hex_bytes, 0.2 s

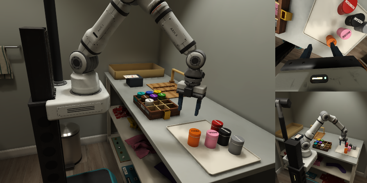R 235 352 717, 0 100 0, 82 0 -57, 64. Base. Camera 497, 1 36 93, 100 -4 0

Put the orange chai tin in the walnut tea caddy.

7529889258098048506B4800800800
